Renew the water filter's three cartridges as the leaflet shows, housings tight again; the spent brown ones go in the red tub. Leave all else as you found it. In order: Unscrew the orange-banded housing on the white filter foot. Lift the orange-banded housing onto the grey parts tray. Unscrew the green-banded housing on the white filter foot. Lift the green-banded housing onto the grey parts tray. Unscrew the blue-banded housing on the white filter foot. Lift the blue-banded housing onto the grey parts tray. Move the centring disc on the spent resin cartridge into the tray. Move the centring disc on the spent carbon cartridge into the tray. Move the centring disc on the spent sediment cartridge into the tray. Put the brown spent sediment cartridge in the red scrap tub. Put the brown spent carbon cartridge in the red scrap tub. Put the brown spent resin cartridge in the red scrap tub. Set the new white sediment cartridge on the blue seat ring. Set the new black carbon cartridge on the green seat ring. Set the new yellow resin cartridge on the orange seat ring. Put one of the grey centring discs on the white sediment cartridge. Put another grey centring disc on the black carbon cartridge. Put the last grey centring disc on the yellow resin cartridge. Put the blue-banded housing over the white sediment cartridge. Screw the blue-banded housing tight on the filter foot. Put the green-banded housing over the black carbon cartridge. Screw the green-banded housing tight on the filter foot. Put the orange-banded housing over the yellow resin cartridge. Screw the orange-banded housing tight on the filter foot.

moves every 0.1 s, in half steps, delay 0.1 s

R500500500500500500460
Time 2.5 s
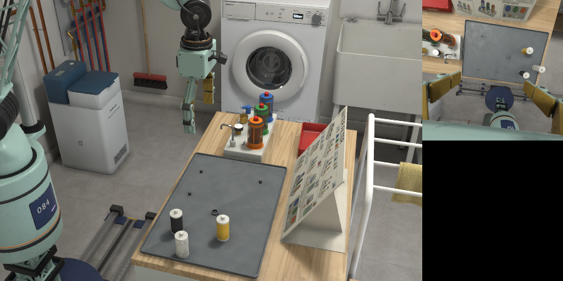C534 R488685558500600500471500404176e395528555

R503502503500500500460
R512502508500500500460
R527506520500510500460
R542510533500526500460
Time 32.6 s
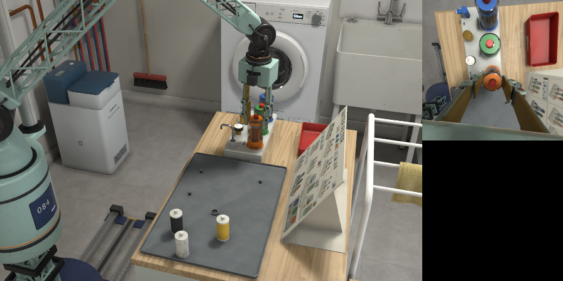C534 R538722614500600501591501459057e446569587

R500496500499414498500
R500496500499414498500
R500496500499416498500
R500496500499416498500
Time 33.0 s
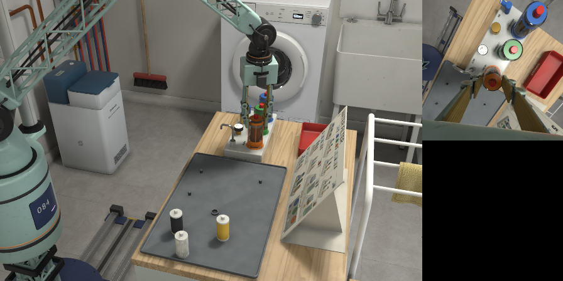C534 R538722614499600501598501520057e446569587

R500496500499414498500
R500496500499414498500
R502496499499414498500
R502494499501416497500
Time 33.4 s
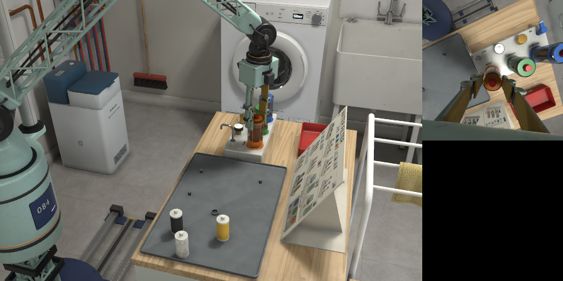C534 R538722614499600500568501573057e446569587

R500496500501418497500
R500498500500432500500
R500500500500450500500
R500500500500474500500
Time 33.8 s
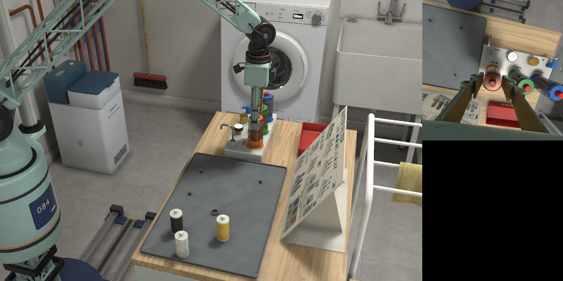C534 R538721614500600500518500598057e445569587

hold
hold
R500486500
R500468500500502500500
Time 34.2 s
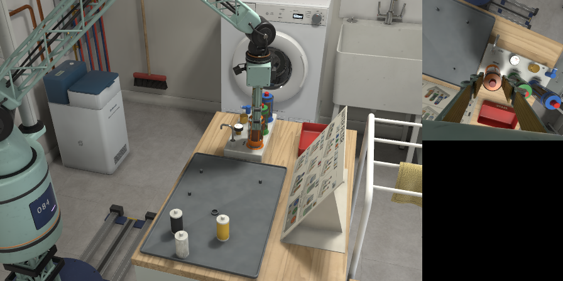C534 R538721614500600500506500600057e445568587

R500438500500518500500
R500414500501536502500
R497394499499560503500
R497394497499576503500
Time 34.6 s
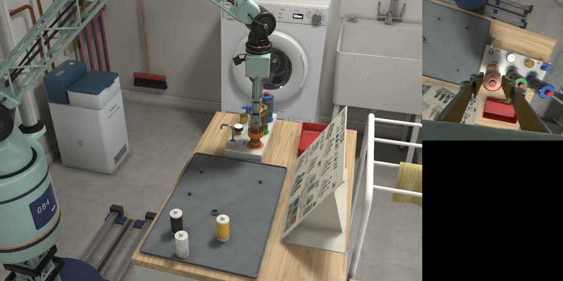C534 R538710614501600500519499598057e441564585

R487416488501586502500
R471444474501588502500
R449478455501588502500
R433504440501586502500
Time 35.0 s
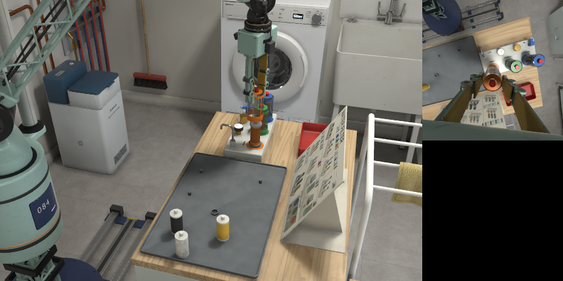C534 R535693612500600500570499571057e433555582

R426528432499586503500
R426544432499586503500
R426552432500586504500
R424554432500586504500
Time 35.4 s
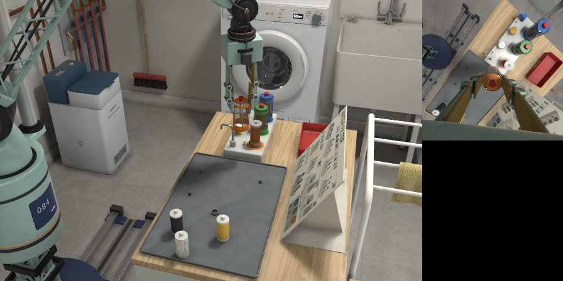C534 R521697599501600501599498516057e424547575

R426554432499586503500
R426554433497586503500
R426556433497586503500
R427554435499586503500
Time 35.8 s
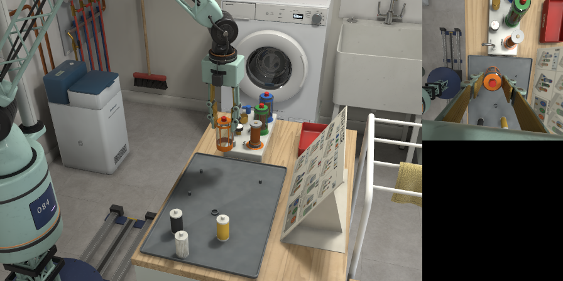C534 R506709584501600501589499455057e420543568

R433554440499586503500
R442554447499586503500
R458558460500586504500
R471556474499584503500
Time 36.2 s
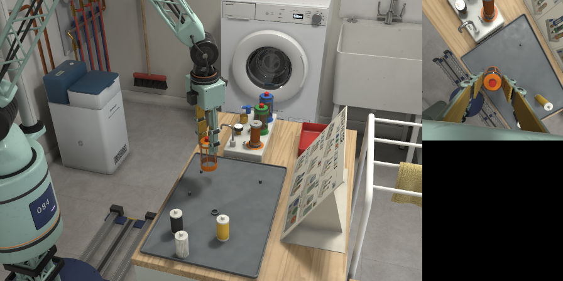C534 R492720572502600501546500411057e420542563

R484550487499570503500
R494542496498550501500
R500530500498526501500
R500518500
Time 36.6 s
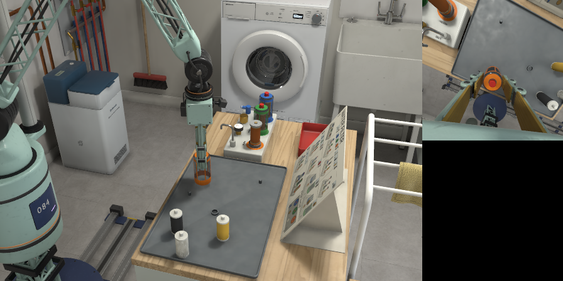C534 R488731568500600500498500400057e426546562

hold
hold
hold
R500502500500500500517
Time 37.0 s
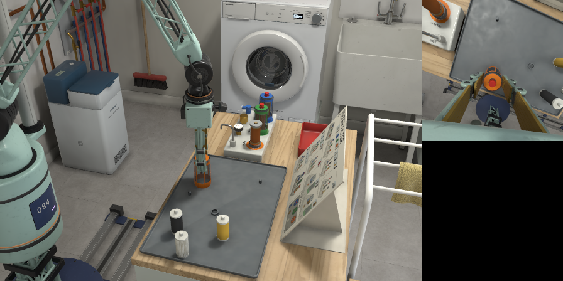C534 R488733568500600500494500400057e427548562

hold
hold
hold
hold
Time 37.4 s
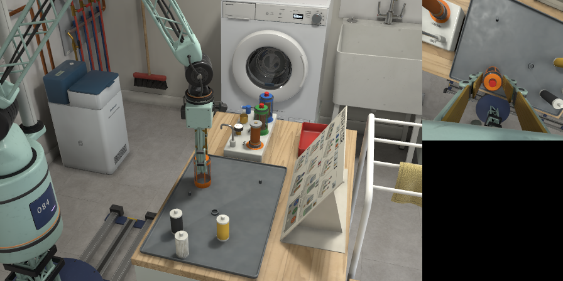C534 R488734568500600500494500400067e428548562

R498498501
hold
hold
hold
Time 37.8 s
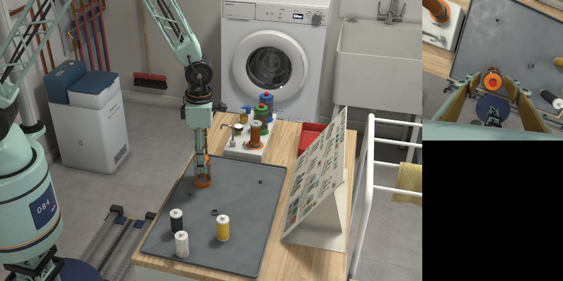C534 R488733568500600500494500400074e427548562

R500496500
R500490500500504500500
R500478500500516500500
R500468500500532500500
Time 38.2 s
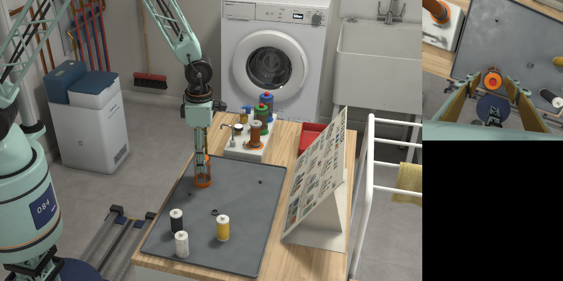C534 R488732568500600500492500400074e427547562

R502454499500554500500
R503446501501572502500
R504448500501580502500
R510454503501580502500
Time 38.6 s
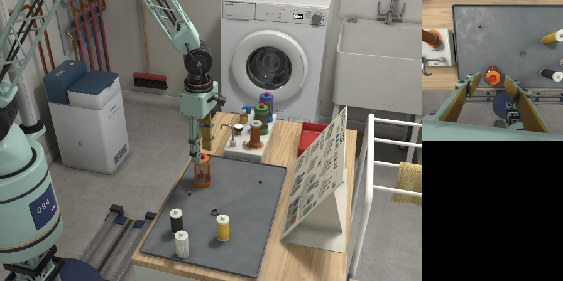C534 R488722568500600500452500412074e420542561

R521464505500580500500
R538470510500580500500
R552478515500580500500
R561482516501578502500
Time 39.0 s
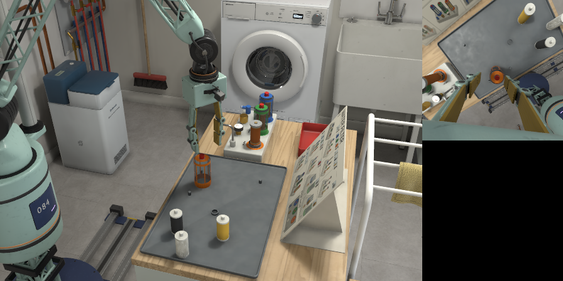C534 R494715570500600500412500453074e417540562

R566488516500578500500
R568492516500578500500
R566494518501580497500
R566494518501580497500
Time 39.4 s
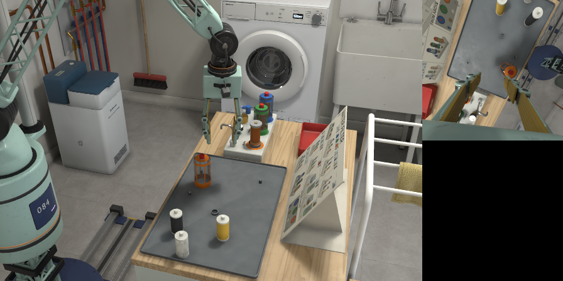C534 R507712573499600499400499508074e423544563

R563494515501580497500
R559494515499578498500
R549496512499578496500
R540496511500576496500
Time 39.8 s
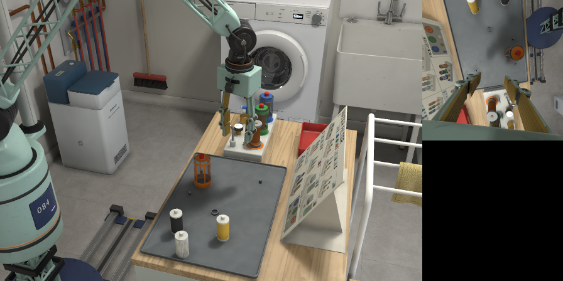C534 R520711576498600499421499562074e430550565

R533498507500564496500
R528498507501546497500
R517500506499524498500
R511500502499508498500
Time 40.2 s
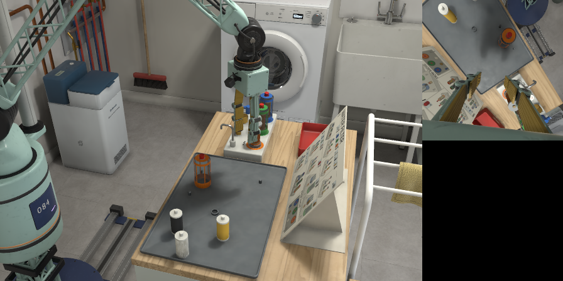C534 R526710578499600500453500588074e434553566

R504500500
hold
hold
hold
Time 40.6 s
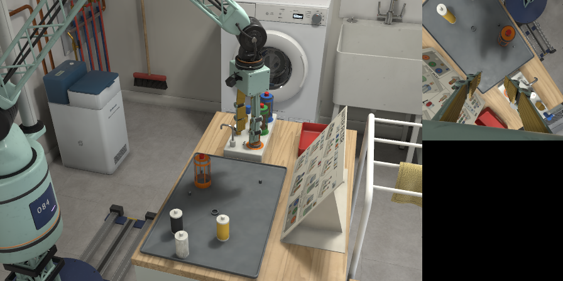C534 R527710578500600499454500589074e434554566

hold
B500506500
B500517500
B500530500
B500542500
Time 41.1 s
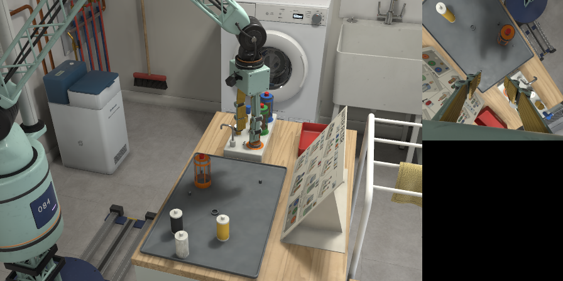C534 R528710580500600500454500589074e435553569

B500551500
B500559500
B500563501
B500564501
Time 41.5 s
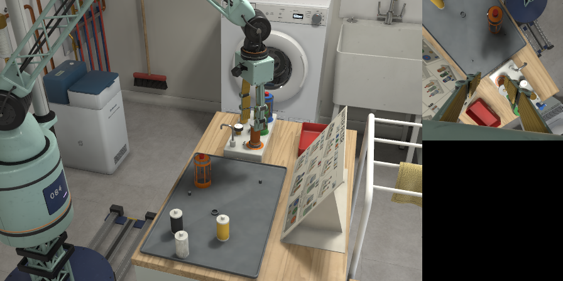C534 R533710600500600500454500589074e441553588

B500562501
B501558500
B501552500
B500543500
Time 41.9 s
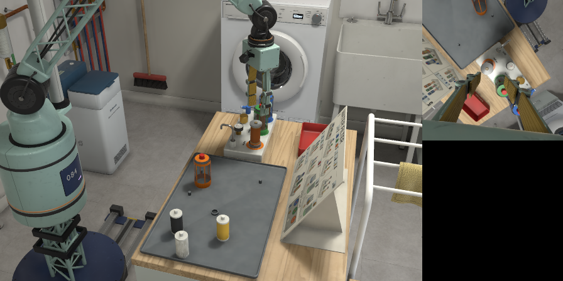C534 R541710625500600499454501589074e448554613

B500533500
R499500498502500499500 B500521500
hold
R499498498
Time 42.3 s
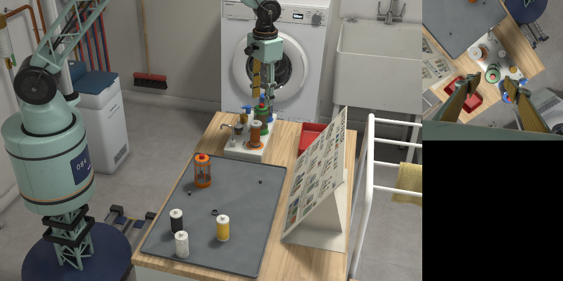C534 R545711639500600499454501589074e453554627

hold
hold
hold
hold
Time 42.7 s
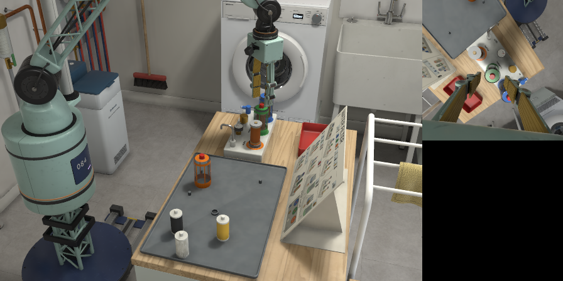C534 R545710639500600500454500589074e453554626

R499510498
R499522496
R499540496
R499550498
R500550500
